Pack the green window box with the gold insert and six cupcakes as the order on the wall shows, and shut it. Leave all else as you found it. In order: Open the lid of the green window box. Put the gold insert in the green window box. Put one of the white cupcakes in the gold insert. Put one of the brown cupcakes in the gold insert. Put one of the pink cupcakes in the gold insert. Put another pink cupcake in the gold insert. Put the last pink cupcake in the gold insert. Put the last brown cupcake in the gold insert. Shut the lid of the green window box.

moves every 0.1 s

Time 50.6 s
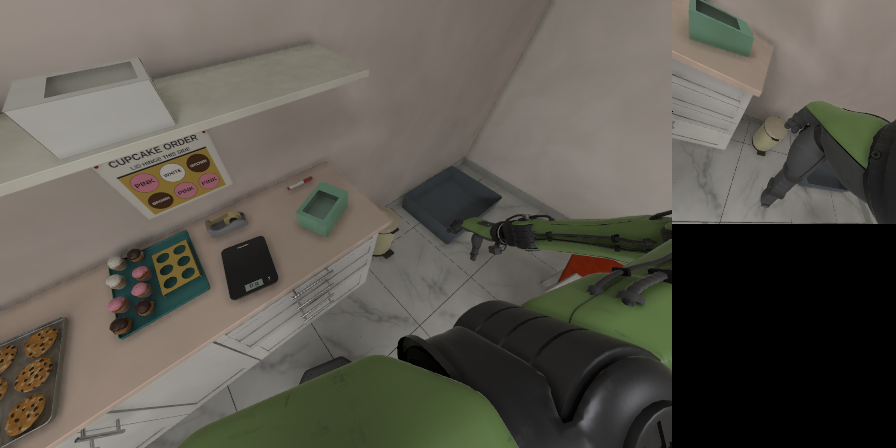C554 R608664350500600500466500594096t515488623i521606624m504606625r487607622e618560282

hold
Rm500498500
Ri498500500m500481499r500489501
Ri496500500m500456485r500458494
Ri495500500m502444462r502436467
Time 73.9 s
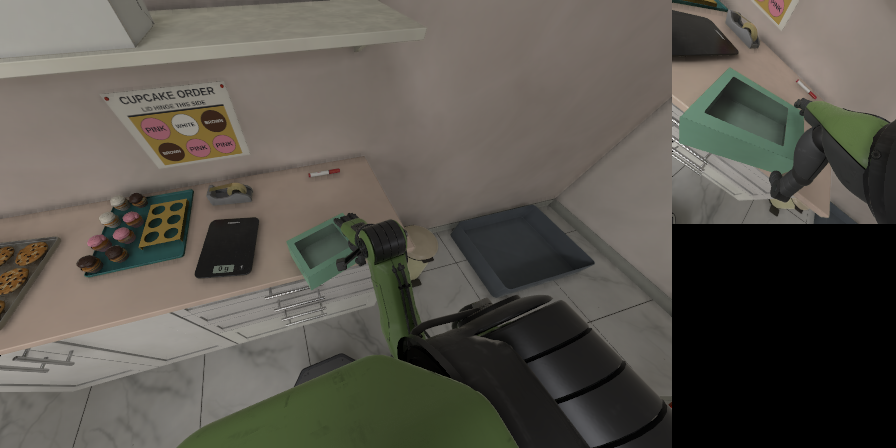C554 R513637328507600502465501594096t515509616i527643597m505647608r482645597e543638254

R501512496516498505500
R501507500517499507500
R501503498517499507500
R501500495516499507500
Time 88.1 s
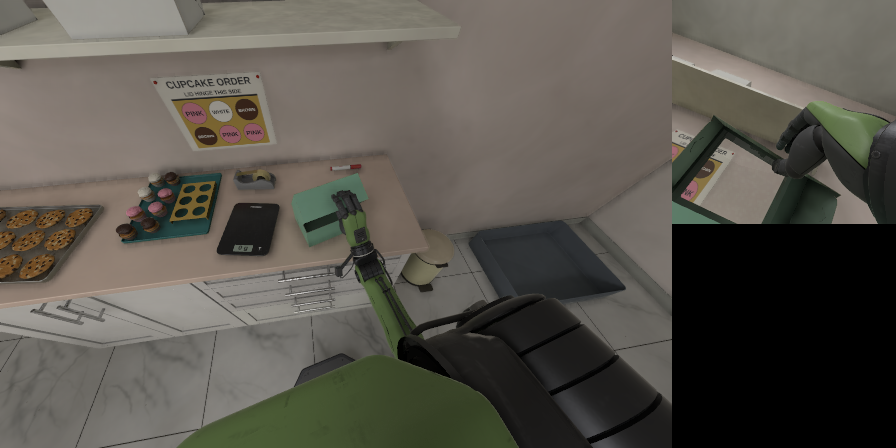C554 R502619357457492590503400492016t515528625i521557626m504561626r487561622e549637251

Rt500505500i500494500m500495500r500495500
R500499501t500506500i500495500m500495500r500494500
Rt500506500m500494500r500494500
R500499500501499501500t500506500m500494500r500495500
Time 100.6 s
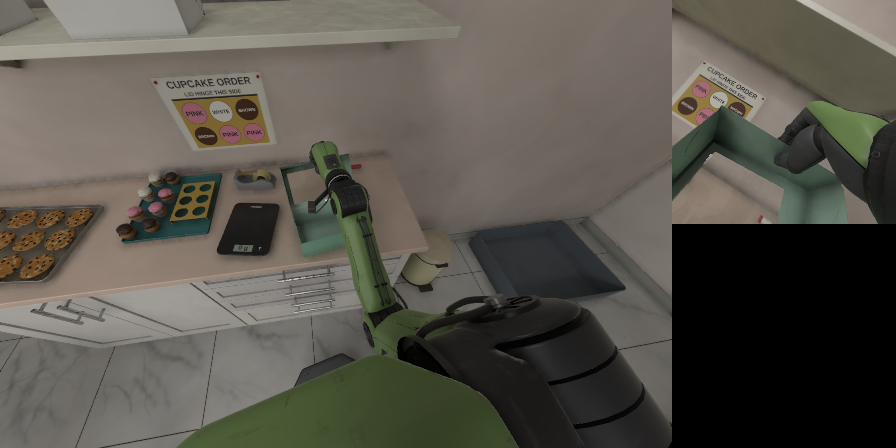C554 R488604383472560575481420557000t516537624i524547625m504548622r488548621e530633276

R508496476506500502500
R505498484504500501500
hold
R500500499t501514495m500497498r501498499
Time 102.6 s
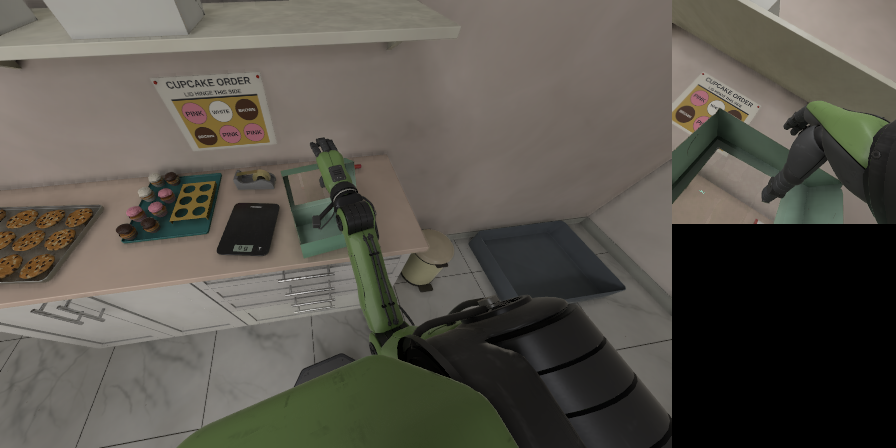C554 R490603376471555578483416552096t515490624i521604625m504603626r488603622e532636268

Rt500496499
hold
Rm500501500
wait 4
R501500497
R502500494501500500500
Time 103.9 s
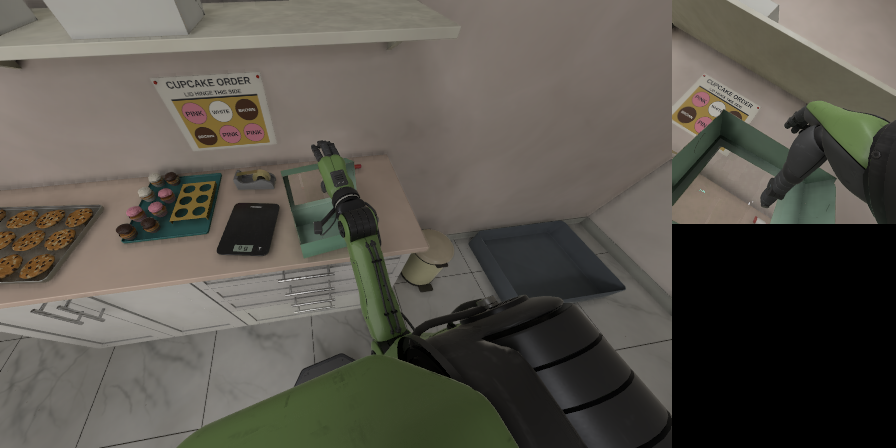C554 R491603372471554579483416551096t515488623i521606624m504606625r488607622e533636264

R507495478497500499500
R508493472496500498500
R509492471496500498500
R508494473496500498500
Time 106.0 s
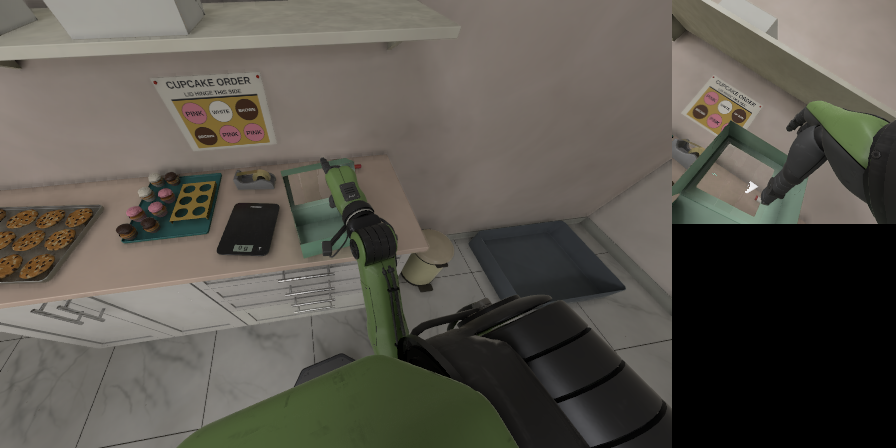C554 R497599354473561574480421558065t515492624i515600625m506543575r490540567e534637253

R500481500502500501500t500513500i500487500
R500478500503500501500t500512500i500487500
R499481500503500501500t500513500i500487500
R500487499502500501500t500505500i500495500
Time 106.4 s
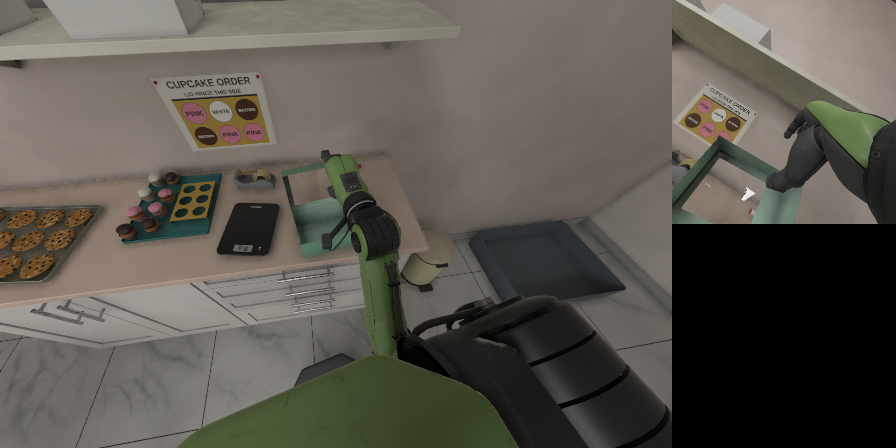C554 R497590354472558576481419555040t515508624i515584625m506543575r490540566e532637259

R500494499t500514499i501487499m500500498r500501498
Rt500499500i500499500m500500499r500501500
Rt501510499i501489499m500500498r500500499
Rt500498500i500504500m500500501r500500501
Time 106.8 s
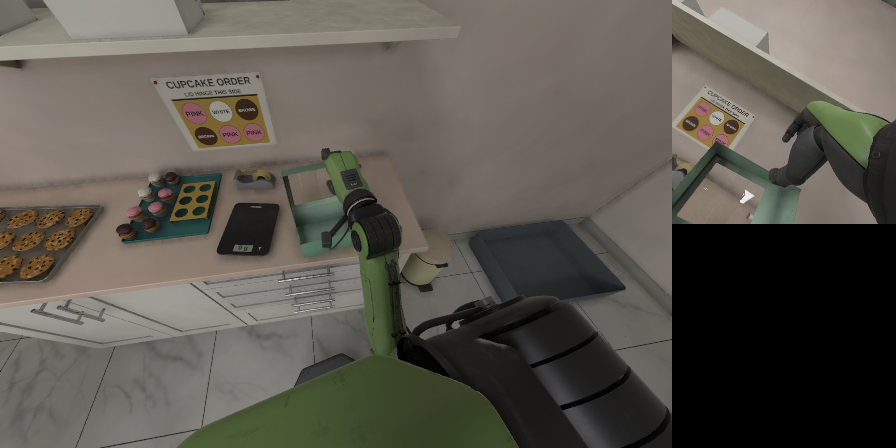C554 R497589354471557577482418554030t515515624i515576625m506543573r490541566e532637260

hold
Ri499506501 B501500505
B504500515
B507500526
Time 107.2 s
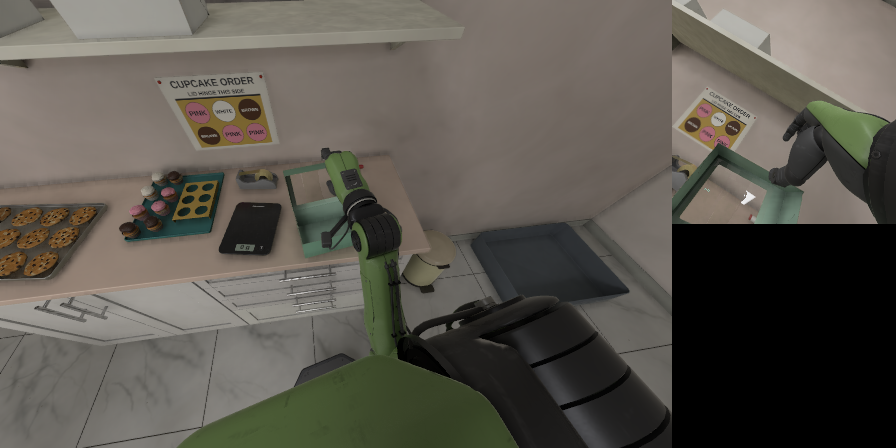C553 R497589354471557577482418554032t515514624i515580626m506543574r490541566e531637260

R498501502 B510500536
B512500544
B514501553
R499499500 B516501560
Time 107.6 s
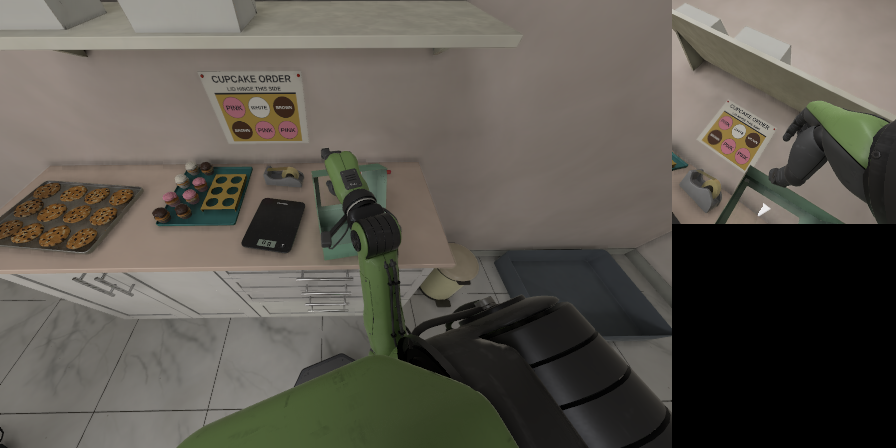C554 R497589354471557577482418554032t515514624i515580626m506543574r490541566e531637259

B518501566
R498500500 B519501570
B519501574
B520501577
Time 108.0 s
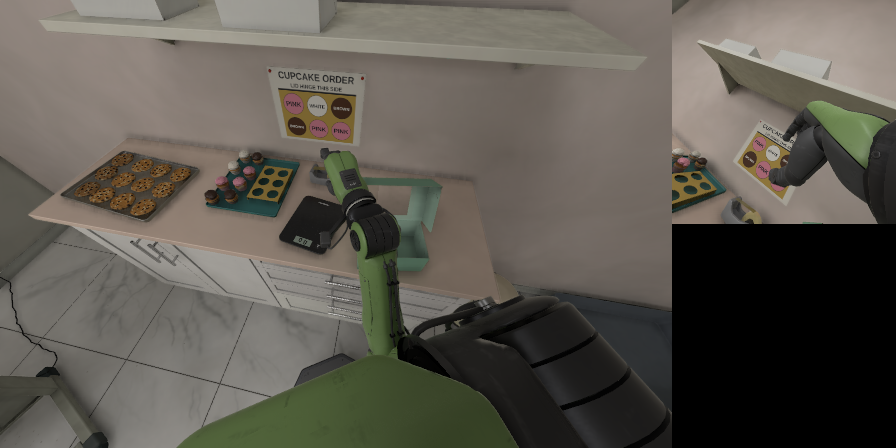C554 R496589354471557577482418554032t515514624i515580626m506543574r490541566e530637259

B520502579
B520502579
B519502576
B518502571
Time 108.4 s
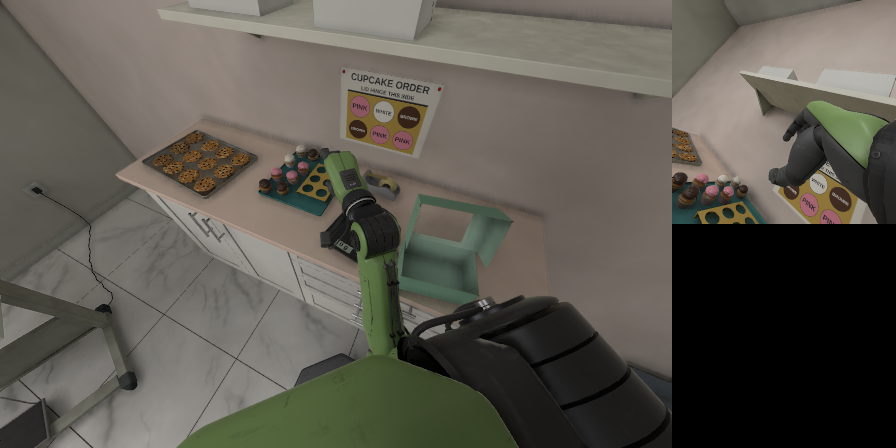C554 R496589354471557577482418554032t515514624i515580626m506543574r490541566e529637261

B517501566
B516501560
B513501553
B511501546
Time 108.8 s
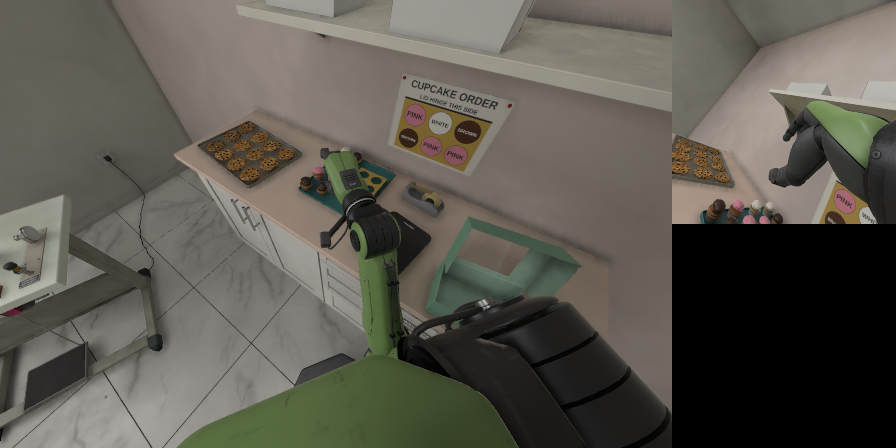C554 R496589354472557577482418554032t515514624i515580626m506543574r490541566e531637259

B508501536
R501499499 B506501525
B503501515
R502500500
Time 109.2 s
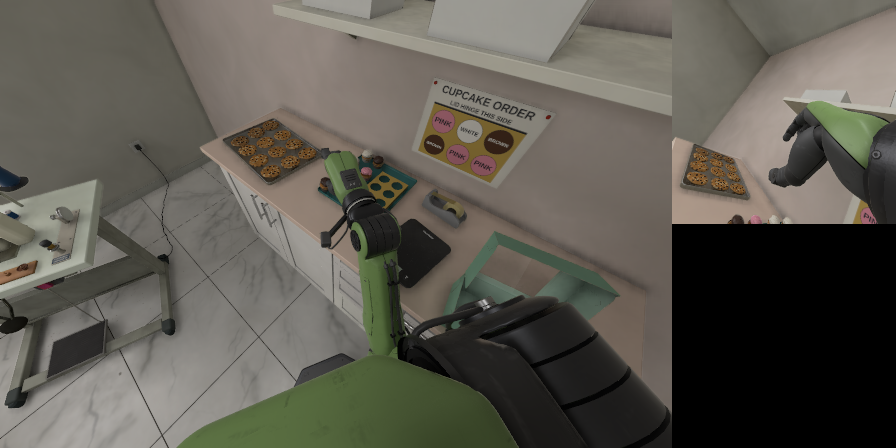C554 R497589354472557577482418554032t515514624i515580626m506543574r490541566e531637259

hold
hold
hold
hold
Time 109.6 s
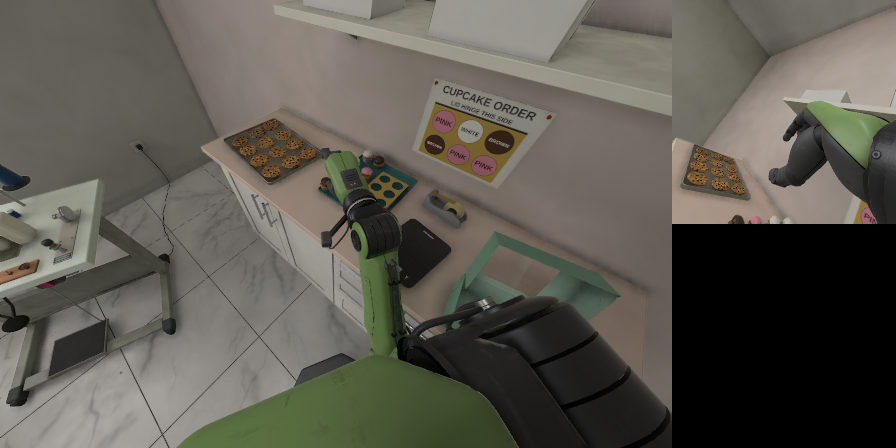C554 R497589354471557577482418554032t515514624i515580626m506543574r490541566e532637260

R500500500
hold
hold
hold
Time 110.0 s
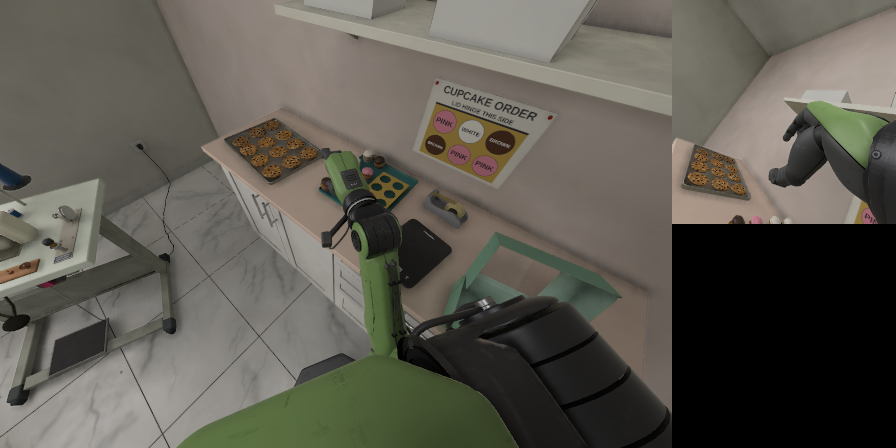C554 R497589354471557577482418554032t515514624i515580626m506543574r490541566e532637260

hold
R500499500 B500500500
R500494500e500494500
R500486500e500486500
R500479500e499480501
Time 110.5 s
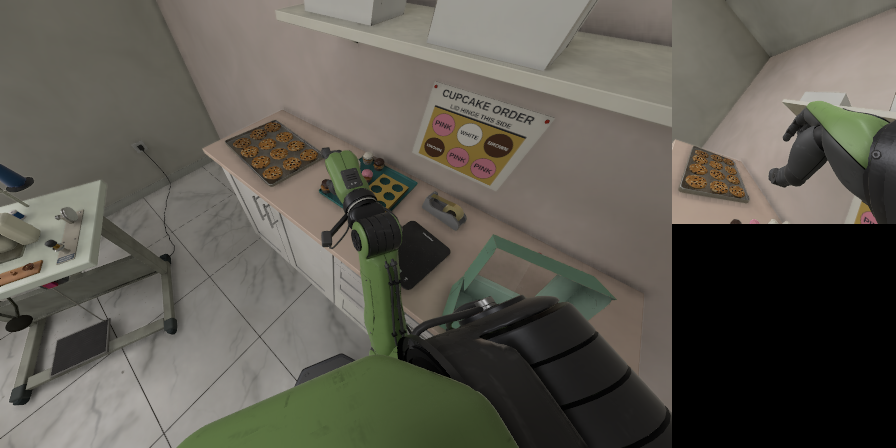C554 R497589354471557577482418554032t515514624i515580626m506543574r490541566e532637260

R500474500e498478504
R500473500e498478505
R500477500e499479502
R500481500e500480499
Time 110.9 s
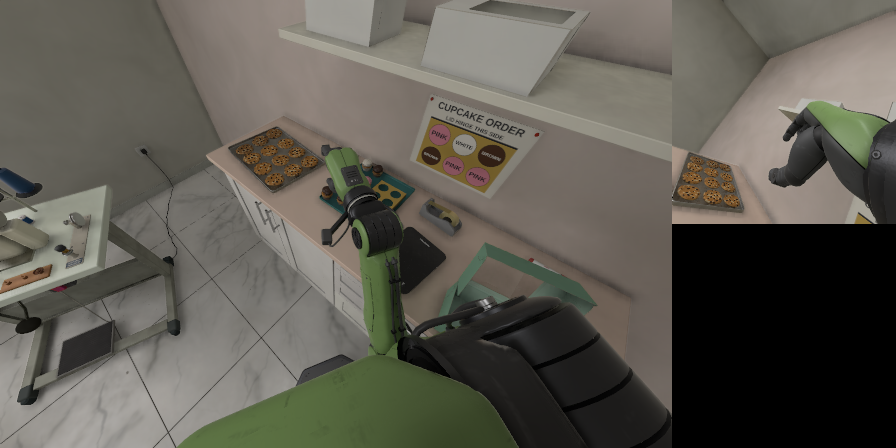C554 R497587354471557577482418554032t515514624i515580626m506543574r490541566e531637262

R500481500e500480498
R500479500e500479499
R500479500e500479499
R500480500e500479499
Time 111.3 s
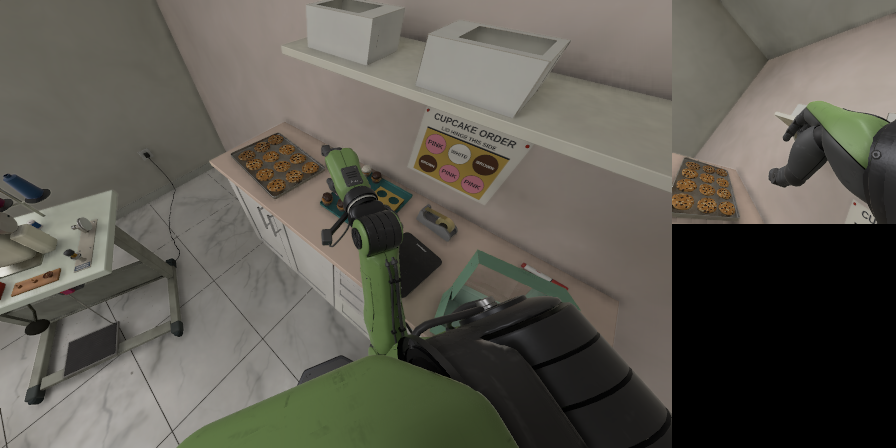C554 R497587354471557577482418554032t515514624i515580626m506543574r490541566e532638262

R500480500e499479499
R500482500e500480496
R500488500e501483493
hold
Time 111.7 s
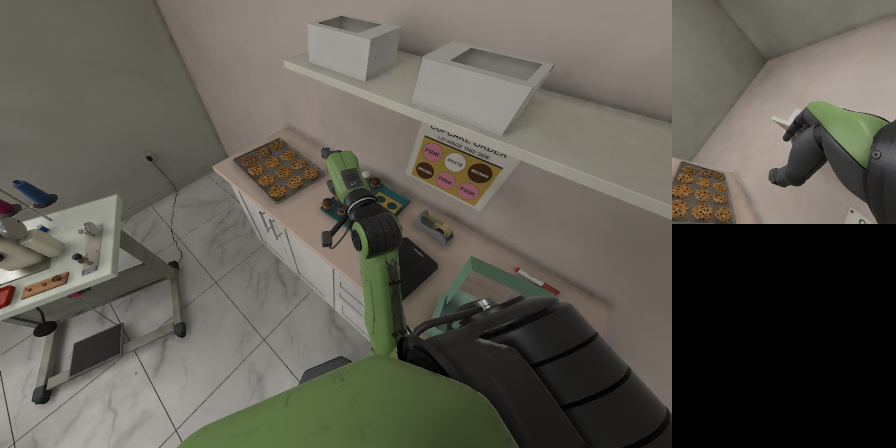C553 R497589354472557577482418554032t515514624i515580626m506543574r490541566e532637260

hold
hold
hold
hold
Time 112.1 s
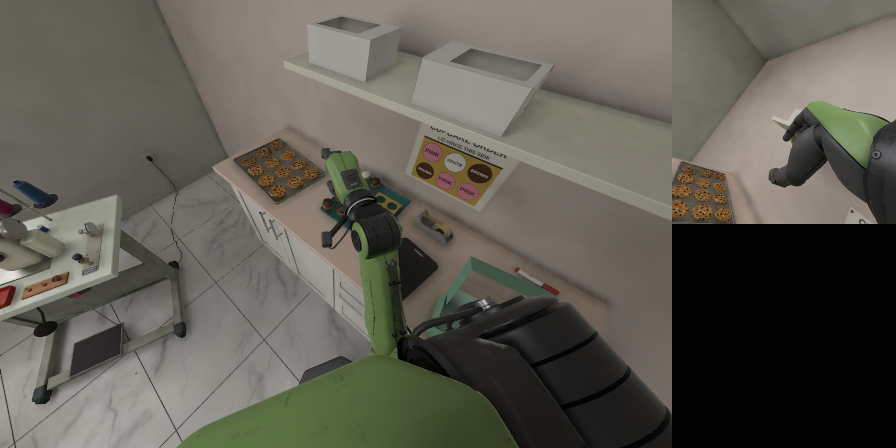C554 R497589354472557577482418554032t515514624i515580626m506543574r490541566e532637260

R502505503498500499500
R505512507496500498500
R509521514493501496500
R514528519490502495500
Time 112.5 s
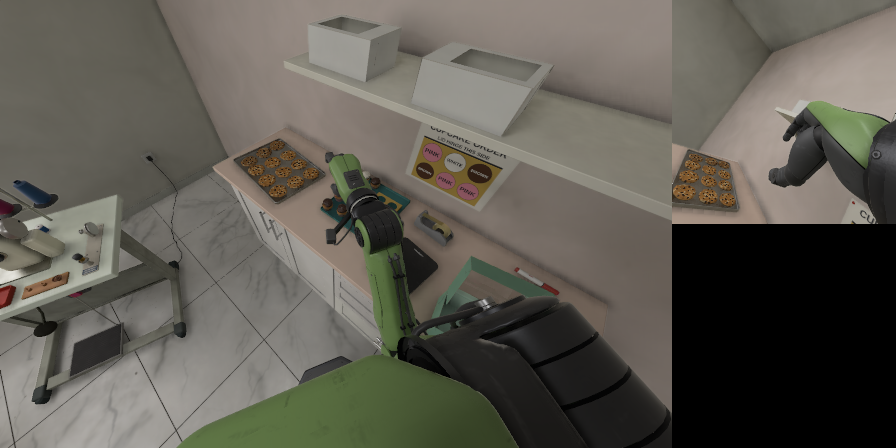C553 R500596358475564572479423561032t515514624i515580626m506543574r490541566e539637263

R517534523488503494500
R519538526487504493500
R520540527486506493500
R521539526486506494500
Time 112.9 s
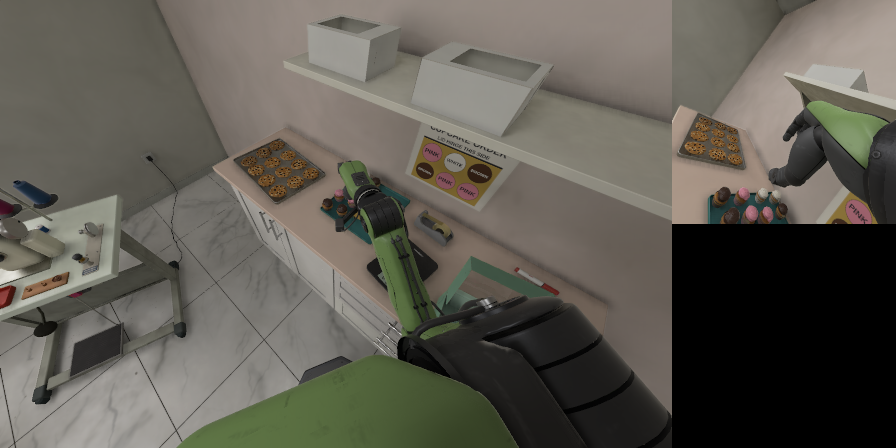C554 R508613369486579559477439576032t515514624i515580626m506543574r490541566e550635270

R521539526487506494500
R521540527487506493500
R522540527486507493500
R522540526486507493500
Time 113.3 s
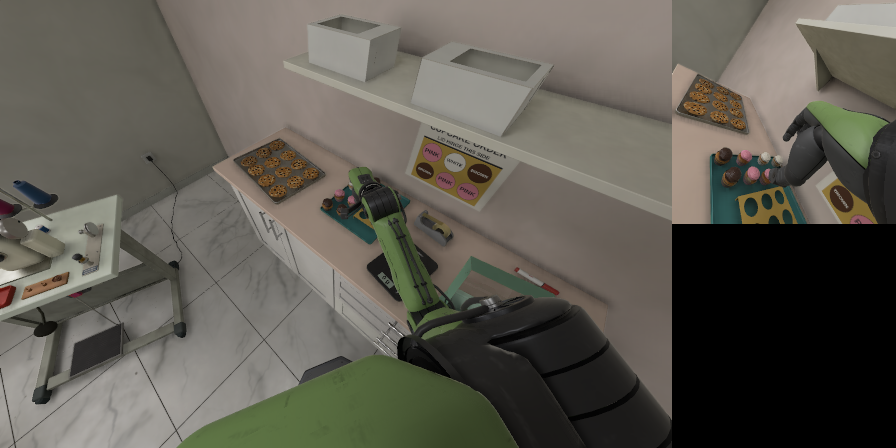C554 R518632379499591542480458589032t515514624i515580626m506543574r490541566e554632278

R522540526486507494500
R522539527487506494500
R522539527487506494500
R523540526486506494500
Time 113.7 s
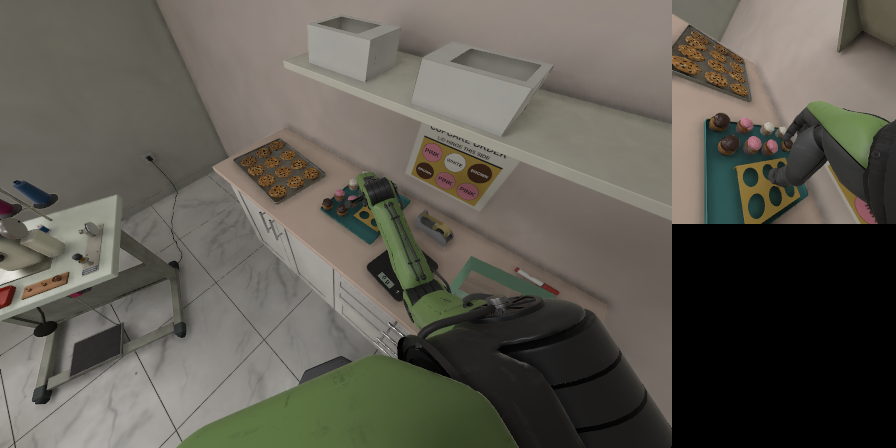C554 R528649390511597522486479597032t515514624i515580626m506543574r490541566e552628288

R524540525486506495500
R523538524487505495500
R520533521489504496500
R517526516491504497500
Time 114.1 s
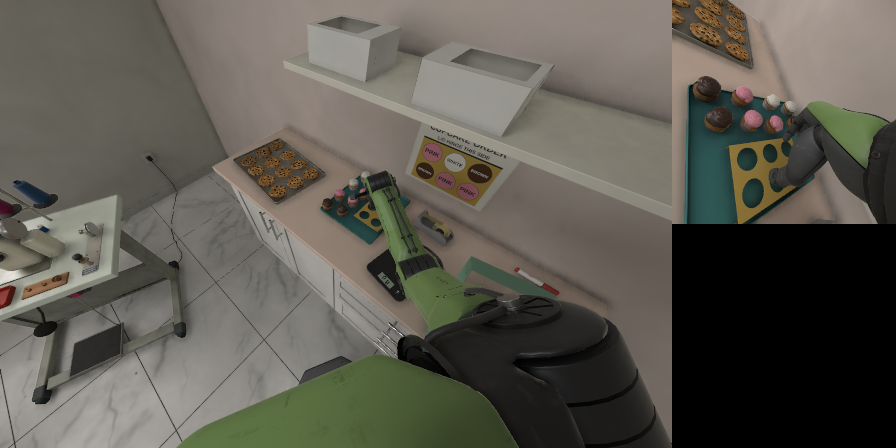C554 R537665399518598503493498600032t515514624i515580626m506543574r490541566e549621301

R512517510494502498500
R507509505497501499500
hold
R501500500
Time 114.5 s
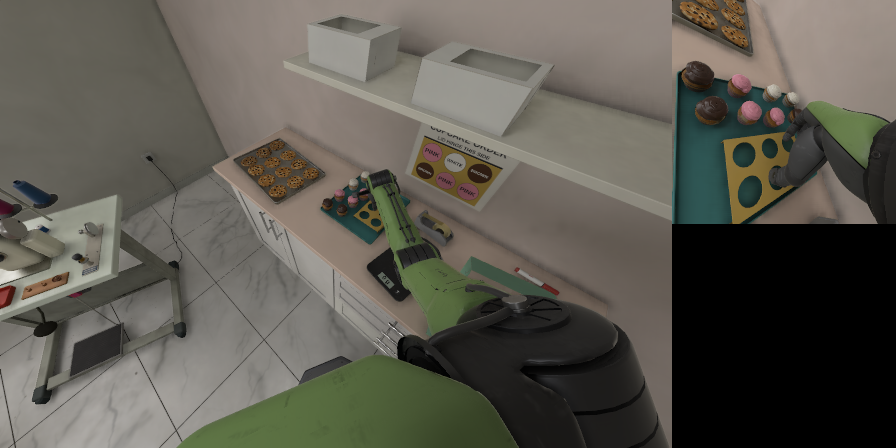C554 R540669401519598498494503600032t515514624i515580626m506543574r490541566e547617306

R500500500500500500500
hold
hold
hold
R501506499t500503500i500497499
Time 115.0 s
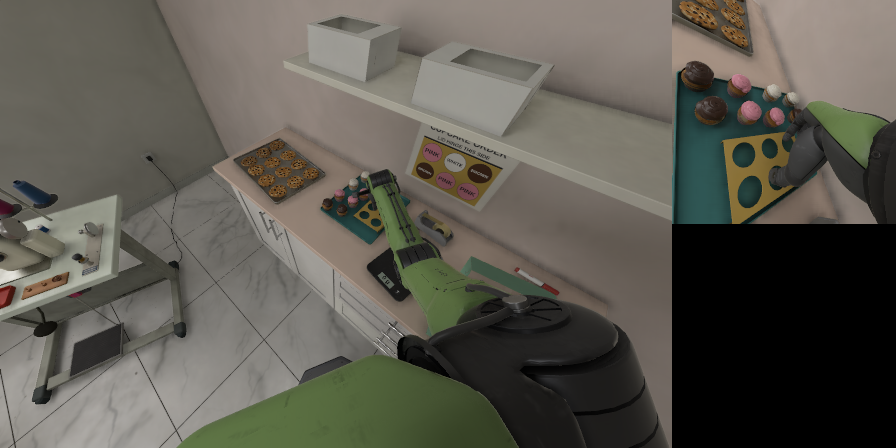C554 R540669401519598498494503600032t515514624i515580626m506543574r490541566e547617306

R503513498t500508500i501493499m500500498r500500498
R506522497501501501500t500503500i500498500m499500500r500499500
R507528497t500499500m500500501
R506529498501500501500m500500501r500500501
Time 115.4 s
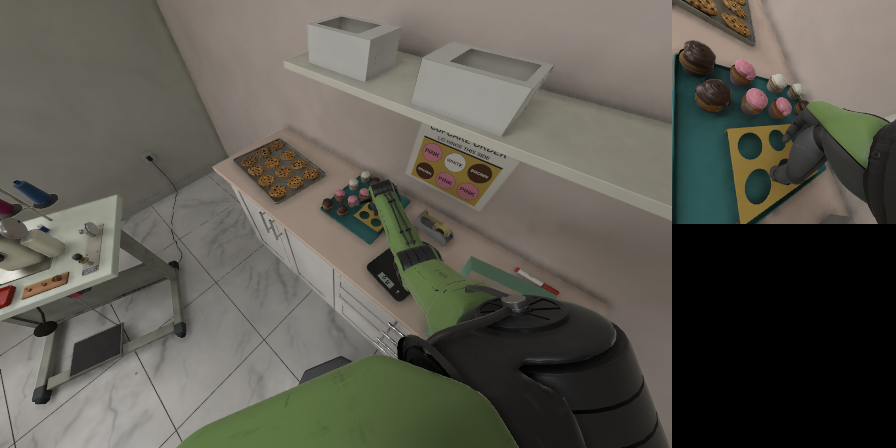C554 R542679400518598499495502600028t515517624i515577625m506543574r490540566e548618305

R504525499502500501500
R502518499
R500512499501500501500
hold
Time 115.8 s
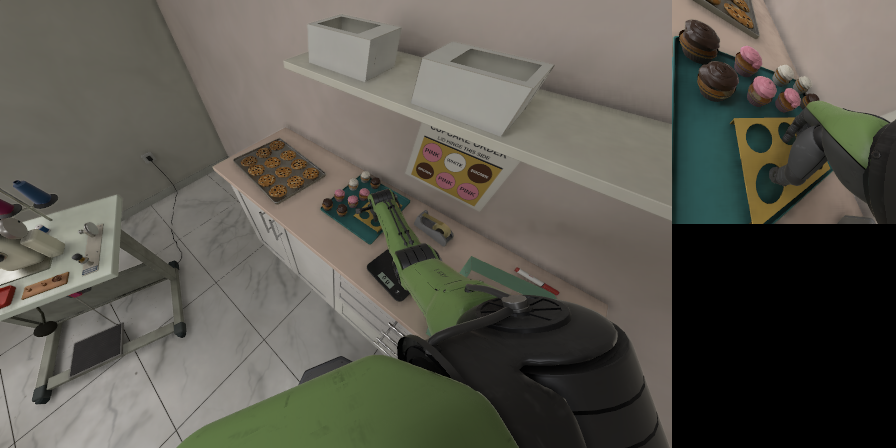C554 R543686400516599501495500600029t515516624i515577625m506543574r490540566e547617305

R500501500
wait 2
Rt500505500i500496500
Ri500495500
Rt500505500i500495500
Rt500504500i500495500
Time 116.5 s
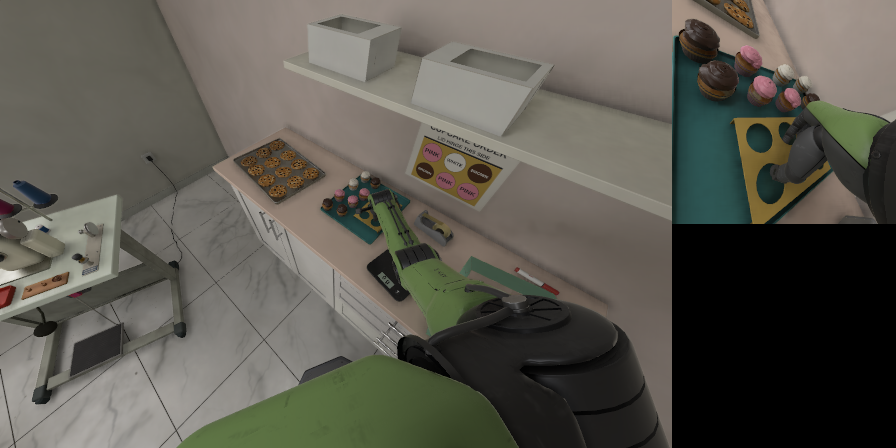C554 R543686400516599501495500600023t515520624i515573626m506543574r490540566e547617305

Rt500504500i500495500
Ri500494500
Rt500503500i500494500
Rt500504500i500494500
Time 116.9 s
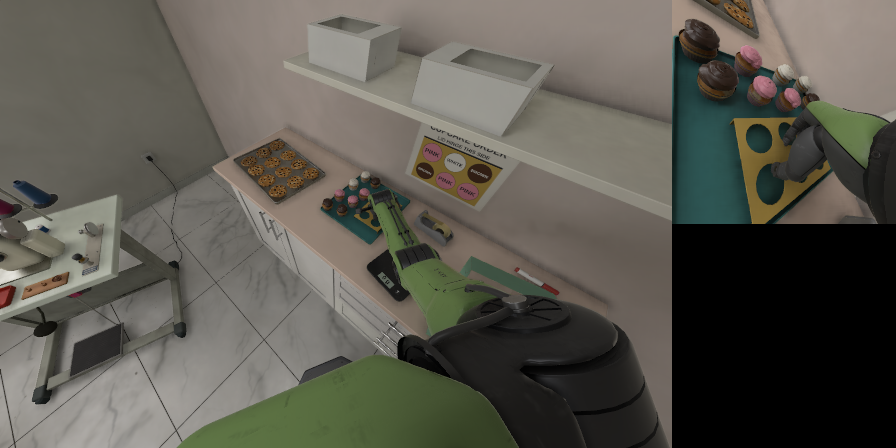C554 R543686400516599501495500600016t515524624i515567626m506543574r490540566e547617305

Ri500494500
Rt500501500i500498499
Rt500503499i501495498m500500498r500500498
Rm500500497r500500497
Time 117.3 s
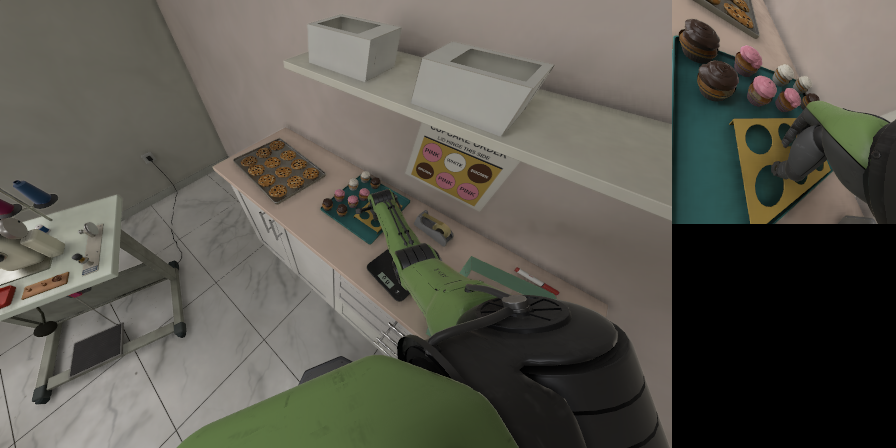C554 R543686400516599501495500600014t515525624i515564625m506544573r490540565e547617305

Rt500506499i500494499
Ri500495499m500500497r500500497
hold
hold
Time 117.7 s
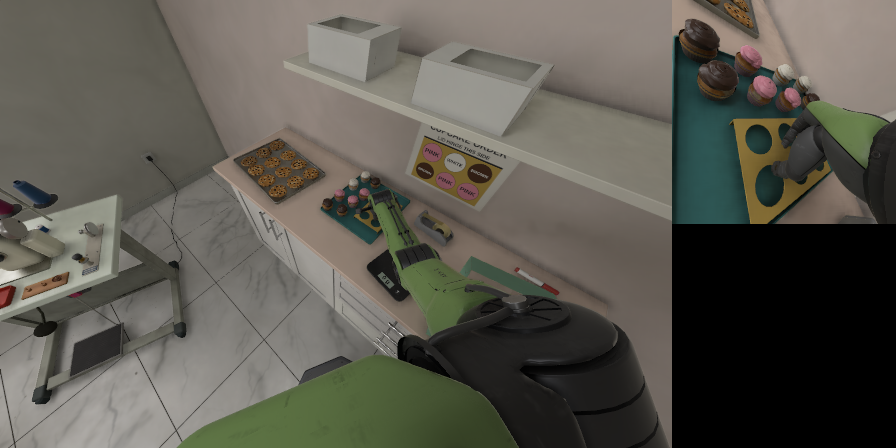C554 R543686400516599501495500600013t515525624i515563625m506544570r490540562e547617305

R500495500m500500498r500501499
R500489500
R500482500500501500500
R499476500500502500500
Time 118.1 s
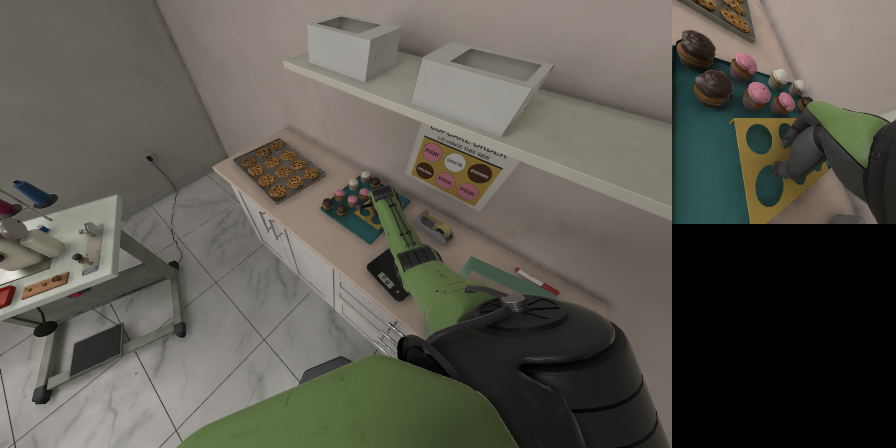C554 R543682400517599501496500600014t515525624i515563625m506544568r490541561e548618304

R499469500500503500500
R499466501500503500500
R499467501500503500500
R500472500
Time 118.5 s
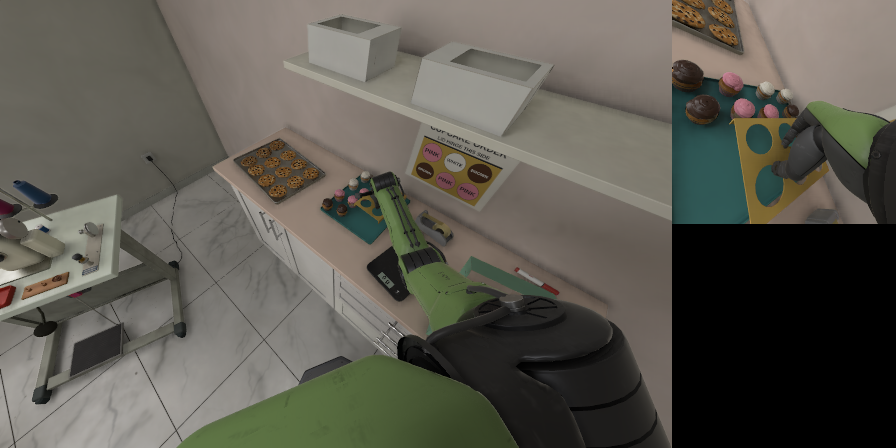C554 R542667400516599500500499600014t515525624i515563625m506544568r490541561e550619304

R500480500499502500500
R500488501
R499494501
hold
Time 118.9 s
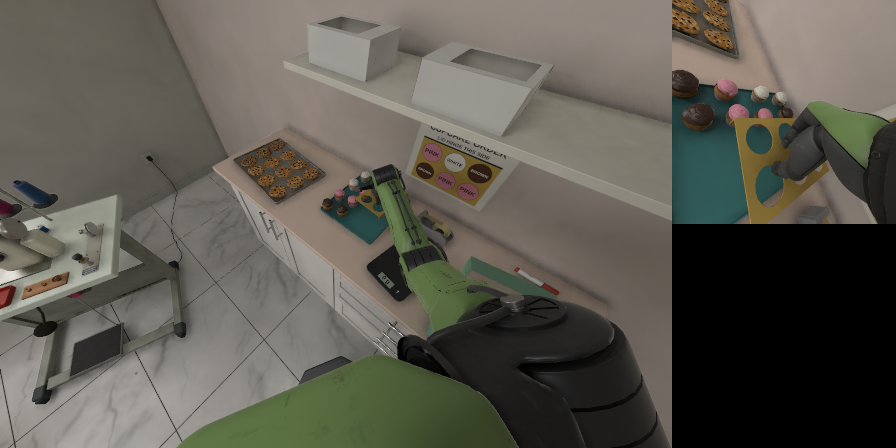C554 R542662400516599499502500600014t515525624i515563625m506544568r490541561e550618304

hold
hold
hold
R495499495501498499500
R489497489501495499500
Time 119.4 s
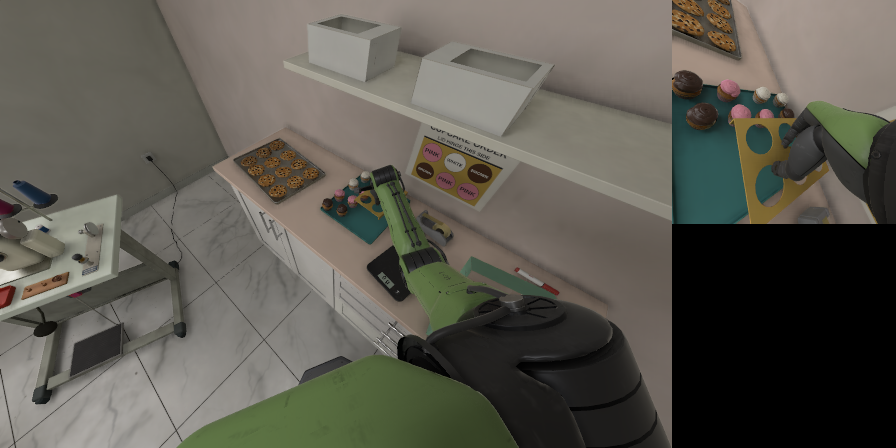C554 R541662399517599500499500600014t515525624i515563625m506544568r490541561e550618303

R481495480500492498500
R474495472500489498500
R467496465500487498500
R463498462499486499500
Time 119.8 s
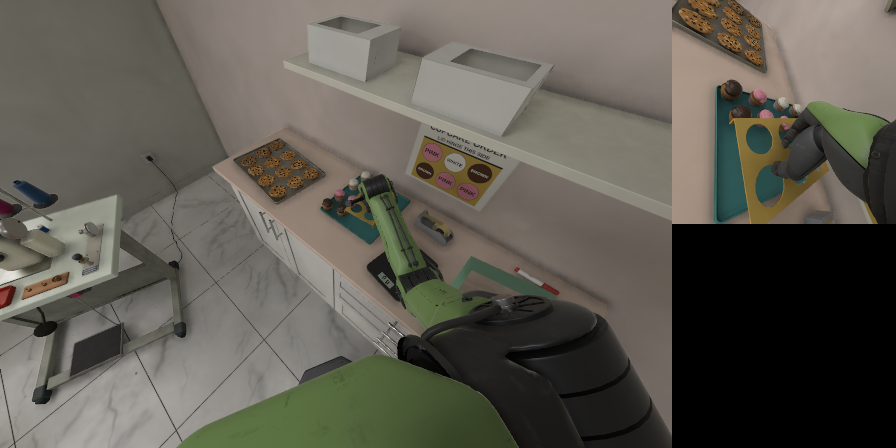C554 R529660386519598504482500598014t515525624i515563625m506544568r490541561e549625294

R462500461499485499500
R462501461500484500500
R461501460500484500500
R462501459499484500500
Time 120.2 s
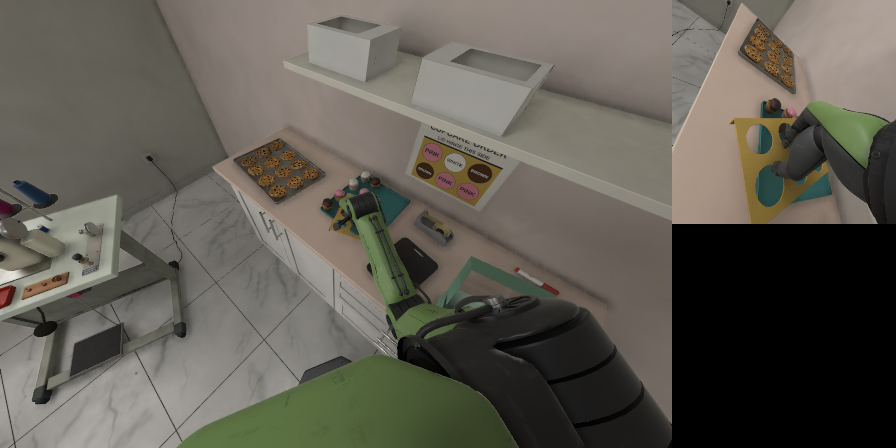C554 R513660370519598508460500592014t515525624i515563625m506544568r490541561e542632281

R462502459499484500500
R463502460499485501500
R467502465499486501500
R473501470499488501500
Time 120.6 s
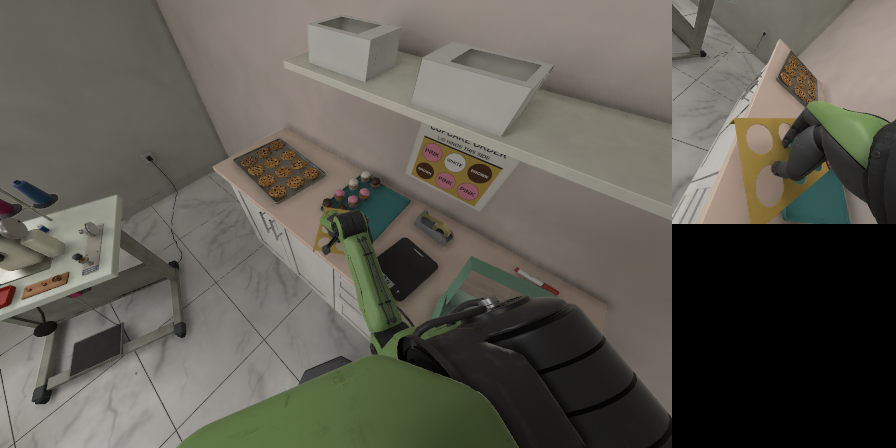C554 R499661354516598511441500581014t515525624i515563625m506544568r490541561e533636268

R481501479499491501500
R488500488500495500500
R494500495
R498500498500499500500
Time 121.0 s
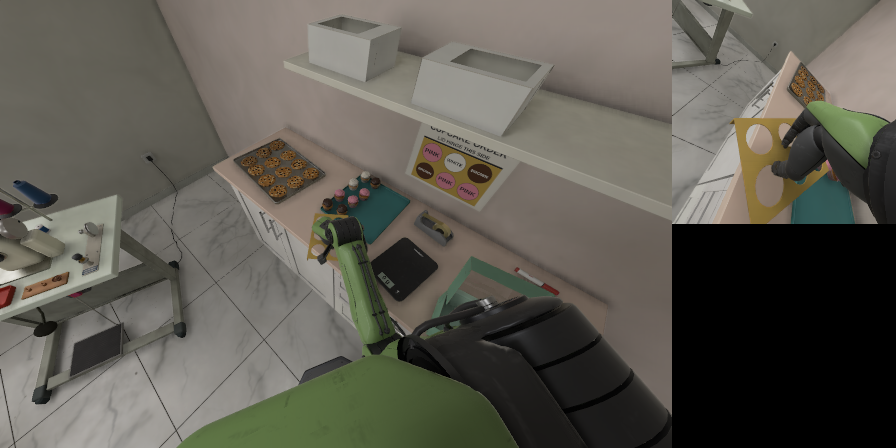C554 R495661349515598512435500576014t515525624i515563625m506544568r490541561e528636262

hold
hold
B500500501
B500500508
B500500520
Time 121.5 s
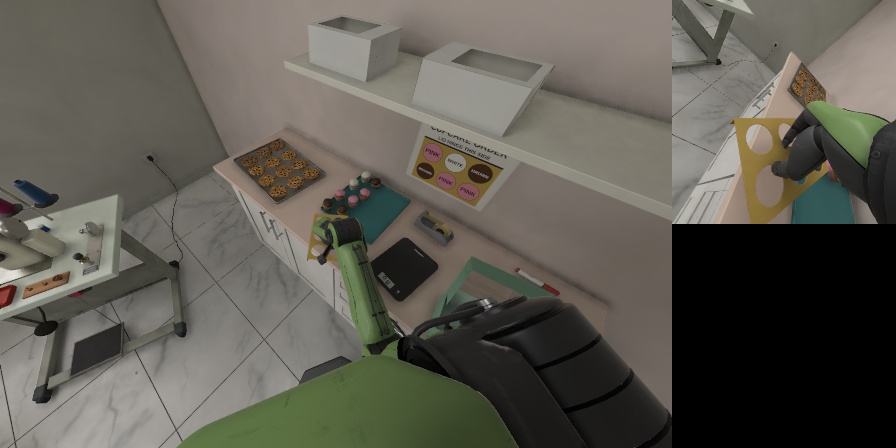C554 R495661349515598512435500576014t515525624i515563625m506544568r490541561e528636262

R499500501 B500500536
B500500549
R498500500 B500500560
B500500568
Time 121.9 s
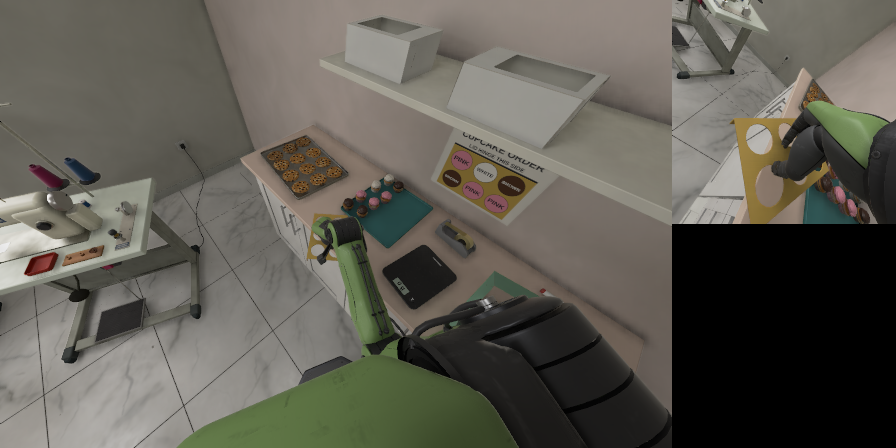C554 R494661349515598512435500576014t515525624i515563625m506544568r490541561e527636262

R499500499500500500500 B500500573
B500500573
B500500571
R500500500 B500500566
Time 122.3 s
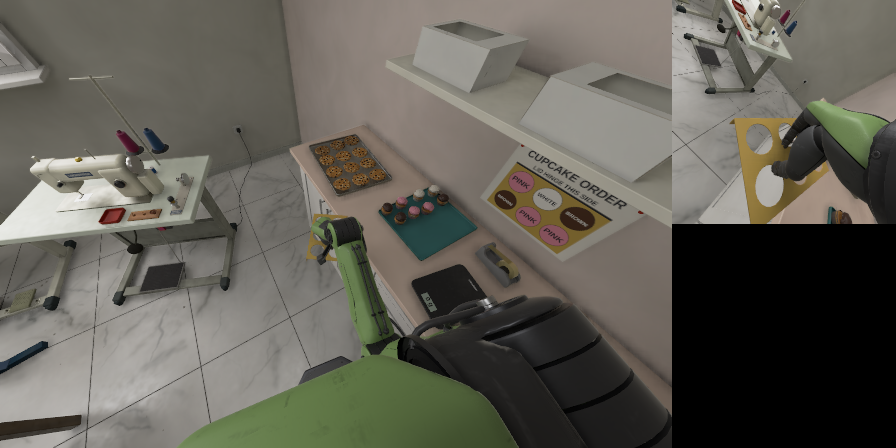C554 R494661349515598512435500576014t515525624i515563625m506544568r490541561e528636262

B500500558
B500500547
B500500535
R501499500 B500500520
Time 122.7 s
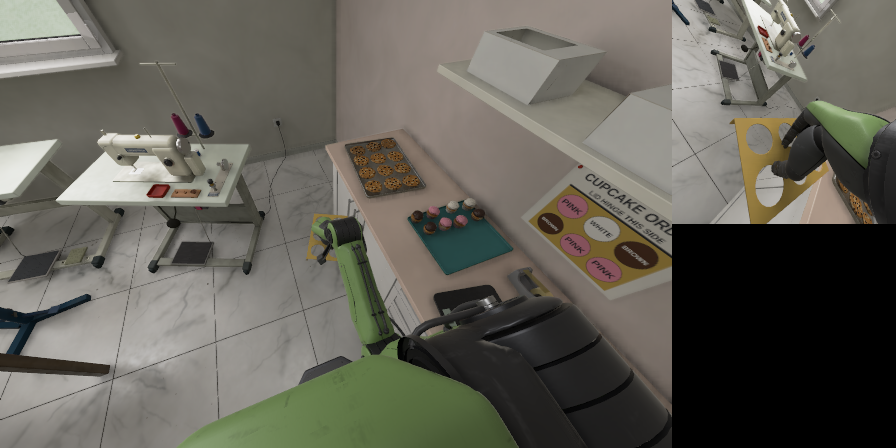C554 R494661349515598512435500576014t515525624i515563625m506544568r490541561e528636262

B501500507
R501500500 B506500500
B514500498
B523500499
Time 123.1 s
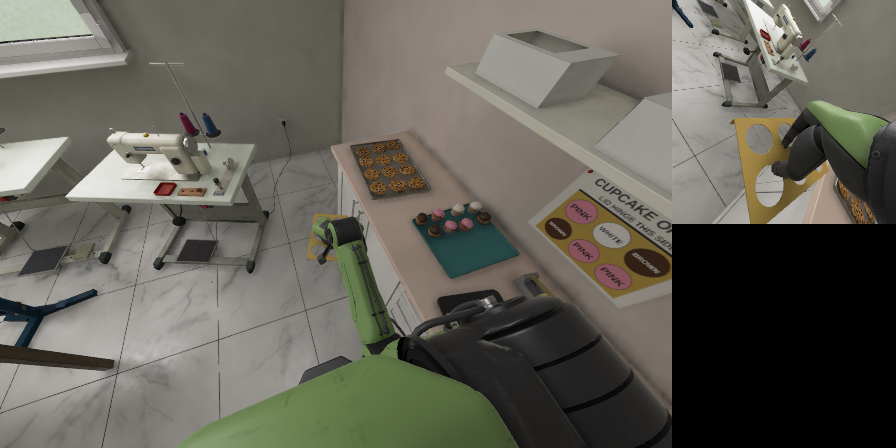C553 R494661350515598513435500576014t515525624i515563625m506544568r490541561e527636263

B531500499
B539500499
B546500499
B552500500
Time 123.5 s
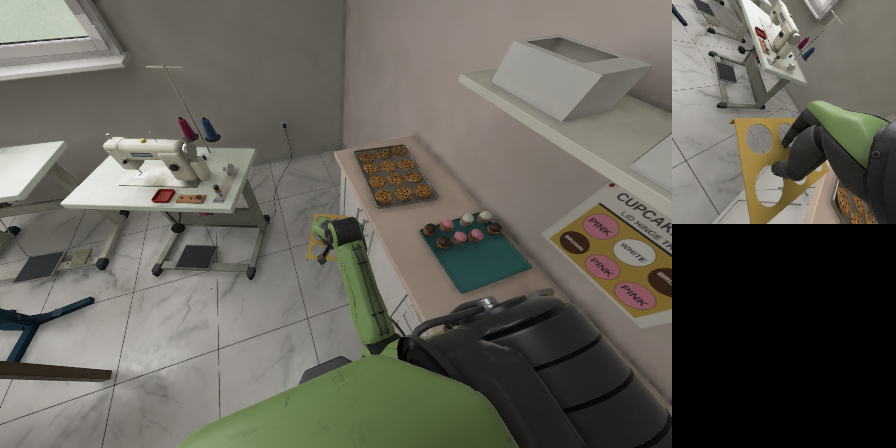C553 R494661349515598512435500576014t515525624i515563625m506544568r490541561e528636262

B558500500
B562500500
B566500500
B568500500
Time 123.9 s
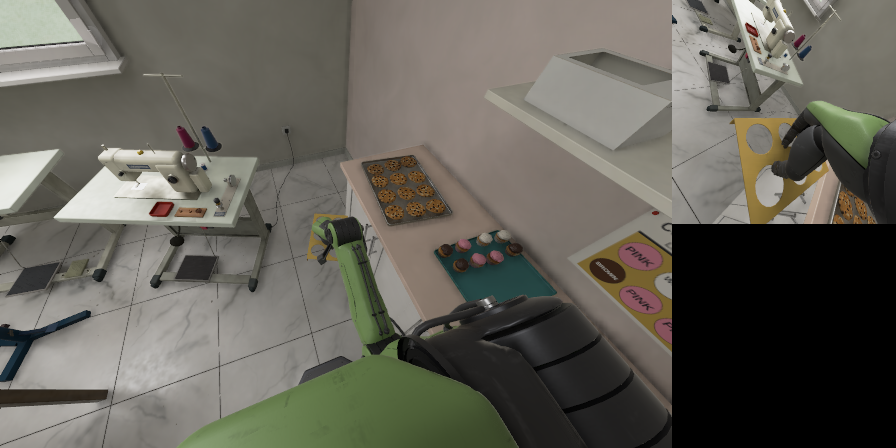C554 R494661349515598512435500576014t515525624i515563625m506544568r490541561e528636262

B570500500
B571500501
B571500501
B570500500
